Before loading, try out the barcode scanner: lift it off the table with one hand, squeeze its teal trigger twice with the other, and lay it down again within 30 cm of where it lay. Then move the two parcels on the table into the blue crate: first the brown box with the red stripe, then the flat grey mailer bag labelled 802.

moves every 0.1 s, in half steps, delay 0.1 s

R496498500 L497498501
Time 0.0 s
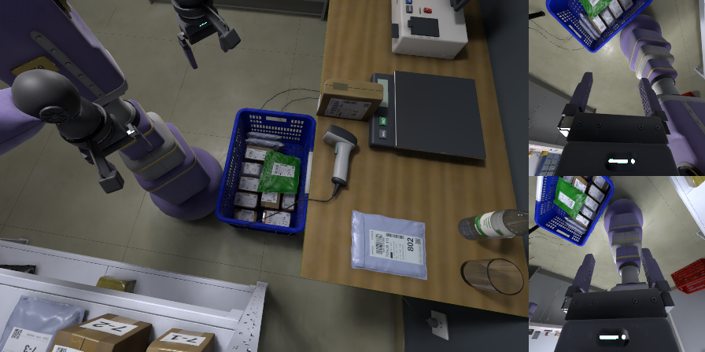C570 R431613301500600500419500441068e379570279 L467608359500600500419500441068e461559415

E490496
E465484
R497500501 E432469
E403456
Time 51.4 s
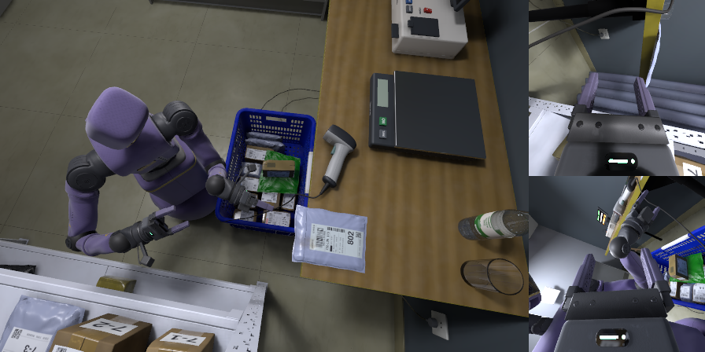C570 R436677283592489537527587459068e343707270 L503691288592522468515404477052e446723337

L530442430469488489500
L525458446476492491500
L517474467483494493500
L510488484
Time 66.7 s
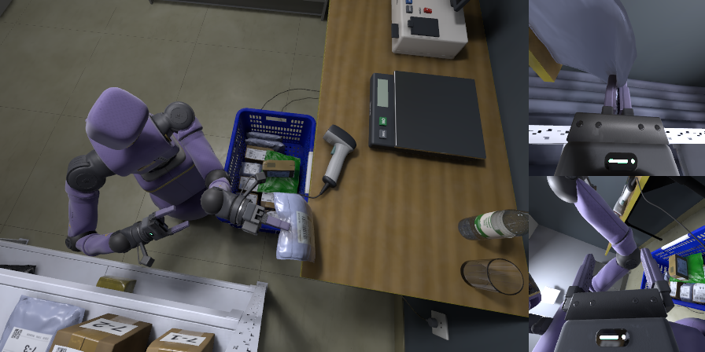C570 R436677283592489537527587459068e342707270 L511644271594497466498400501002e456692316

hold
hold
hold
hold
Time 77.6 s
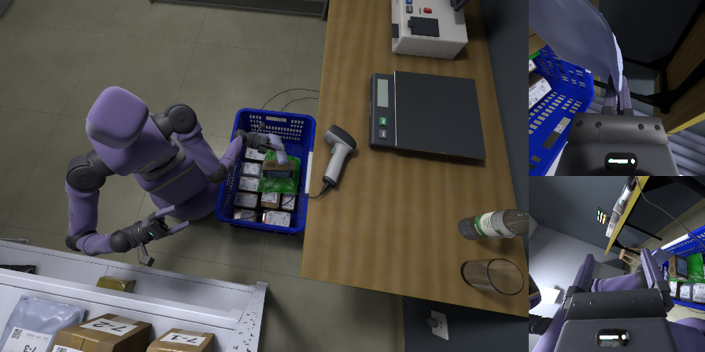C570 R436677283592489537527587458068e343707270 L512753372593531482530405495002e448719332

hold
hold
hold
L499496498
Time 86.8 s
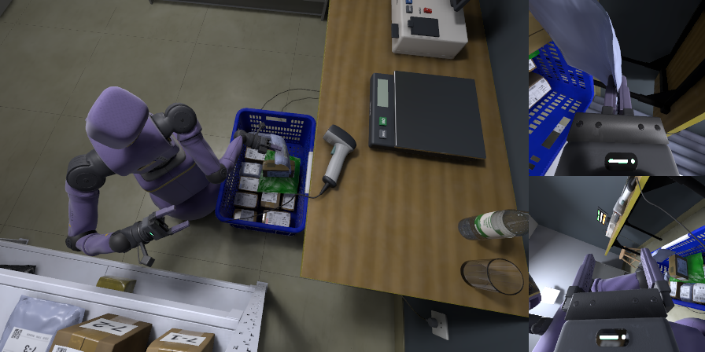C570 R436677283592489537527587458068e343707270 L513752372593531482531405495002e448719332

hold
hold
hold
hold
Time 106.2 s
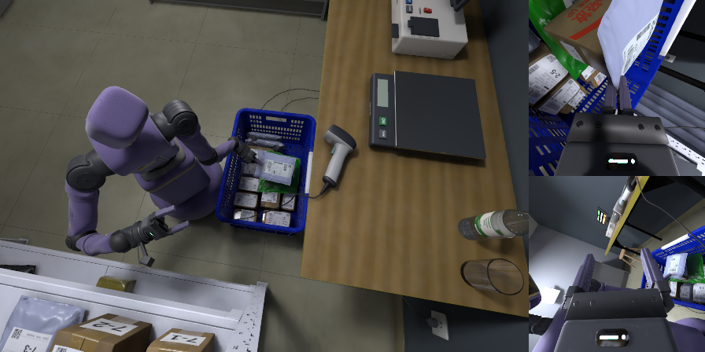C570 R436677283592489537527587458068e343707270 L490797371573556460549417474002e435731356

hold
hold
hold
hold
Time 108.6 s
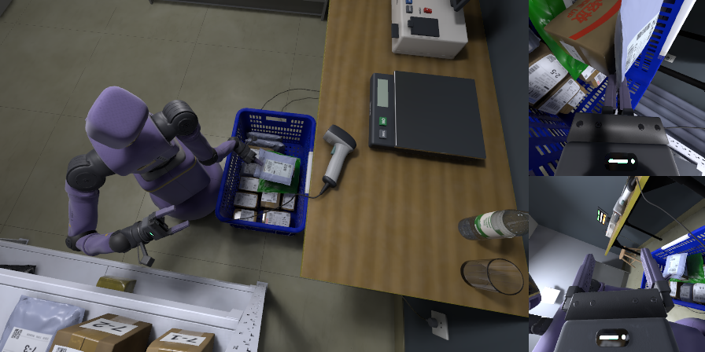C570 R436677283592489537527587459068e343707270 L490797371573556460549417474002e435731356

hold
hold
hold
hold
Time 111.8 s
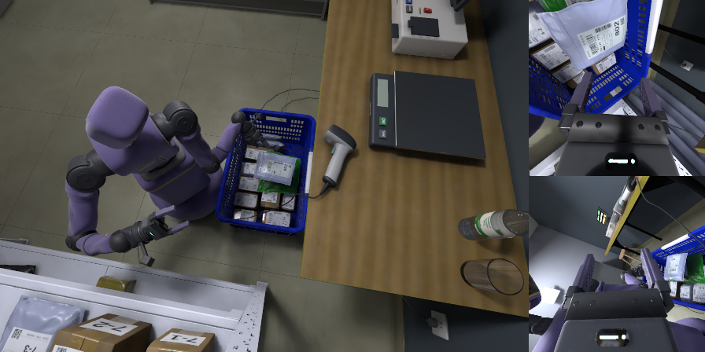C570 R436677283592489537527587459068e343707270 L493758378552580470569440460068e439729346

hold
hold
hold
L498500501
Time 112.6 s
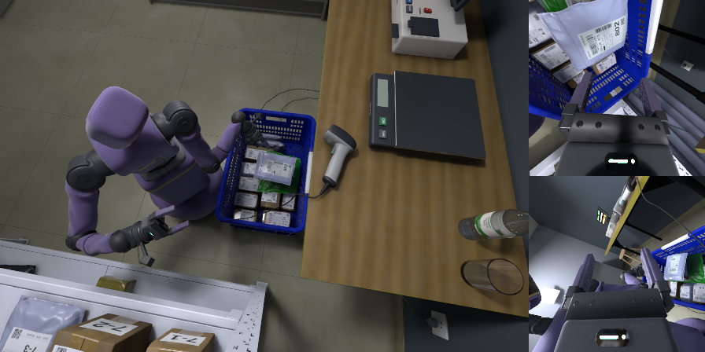C570 R436677283592489537527587458068e343707270 L493759378552580470569440460068e439729346

hold
hold
hold
hold
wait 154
done
